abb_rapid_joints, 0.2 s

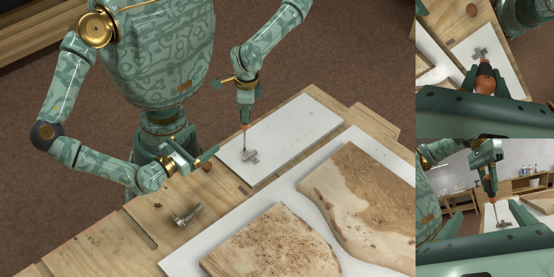R joints 44 57 -72 96 -24 65 -138, 394 -126 1062, 0 99 10, 100 0 1, 96. L joints 105 14 -104 100 -109 92 -78, 415 16 1083, 2 0 -100, -72 70 -1, 31. Torso joints 417. Base. Camera 1263 -820 2274, -52 43 -74, 64 76 -1
T_ROB_R: MoveAbsJ [44.4,56.6,-71.8,96.4,-24.0,64.7,-137.8], vmax, fine, tool0;
T_ROB_R: g_MoveTo 95.6;
T_ROB_L: MoveAbsJ [105.1,14.3,-104.2,99.7,-109.4,92.3,-78.4], vmax, fine, tool0;
T_ROB_L: g_MoveTo 31.4;
Set_torso [417.2];
Set_base [0.0,0.0,0.0];

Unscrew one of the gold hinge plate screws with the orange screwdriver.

T_ROB_R: MoveAbsJ [44.3,56.5,-71.8,96.1,-24.1,64.9,-138.0], vmax, fine, tool0;
T_ROB_L: MoveAbsJ [102.2,14.7,-101.6,99.1,-112.4,95.1,-53.2], vmax, fine, tool0;
T_ROB_L: g_MoveTo 22.1;
Set_torso [418.7];
Set_base [0.1,-0.2,0.0];
